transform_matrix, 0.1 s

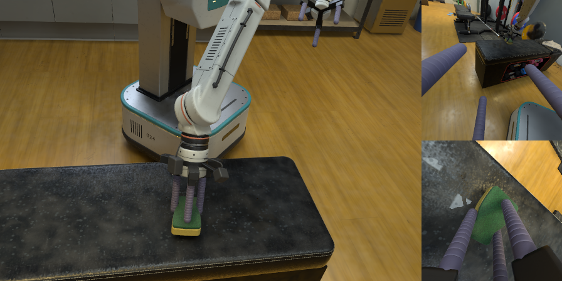R 528 -709 507, 23 -38 -90, 56 -70 44, 52. L 474 63 710, 31 -92 -25, -84 -39 38, 116. Camera 856 -1197 1207, -39 67 -63, 81 57 10
right matrix: 0.797 0.558 0.232 0.528 0.603 -0.703 -0.379 -0.709 -0.048 0.441 -0.896 0.507; gripper: 0.052
left matrix: 0.442 -0.841 0.313 0.474 -0.089 -0.388 -0.917 0.063 0.893 0.377 -0.247 0.710; gripper: 0.116

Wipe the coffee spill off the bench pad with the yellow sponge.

right matrix: 0.797 0.550 0.248 0.487 0.603 -0.710 -0.364 -0.732 -0.024 0.440 -0.898 0.511; gripper: 0.050
left matrix: 0.441 -0.841 0.313 0.474 -0.090 -0.389 -0.917 0.063 0.893 0.376 -0.247 0.710
